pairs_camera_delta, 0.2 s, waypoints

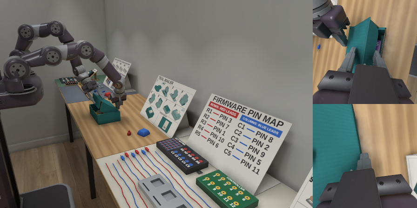R -259 19 1491, -16 67 72, 88 -23 42, 0. L -375 -27 1443, 54 84 4, -80 53 -27, 49. Base. Camera 1396, 1 -94 -34

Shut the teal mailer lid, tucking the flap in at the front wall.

R: position x=+0 y=+0 z=+0 rotation rx=+0.0 ry=+0.0 rz=+0.1 grip=+1 | L: position x=-4 y=+14 z=+3 rotation rx=+3.0 ry=+1.6 rz=-5.0 grip=-1 | base forward=+0 left=+0 turn_left=+0.0
